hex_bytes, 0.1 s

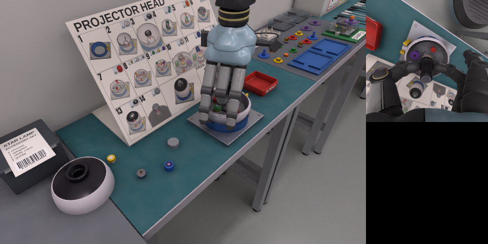R 94 356 504, 1 100 0, -35 1 -94, 31, tips 0 -29 158, 30 95 176, 0 25 160, -30 95 176. Camera 439, -3 66 75, 100 4 0

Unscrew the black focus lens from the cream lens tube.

7FE7F77FD7FC8045B3CD58007E780C80080080080082680D800800800
